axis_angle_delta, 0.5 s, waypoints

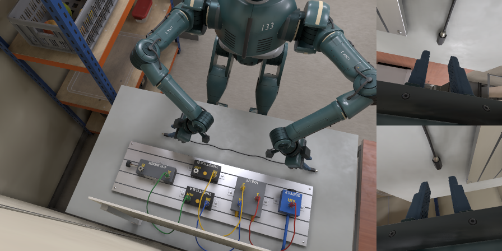R 465 -214 831, 0 -65 -76, 100 0 -1, 30. L 462 320 830, 0 64 -77, -100 0 0, 30. Base. Camera 871 63 1893, -38 -19 -91, -28 96 -8

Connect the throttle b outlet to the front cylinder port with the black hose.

right position: 0.0 -2.5 -3.5; rotation: 0.52 -0.02 0.85 0.5
left position: -0.1 2.4 -3.3; rotation: -0.70 -0.41 0.59 0.1
base: 0.0 0.0 0.0
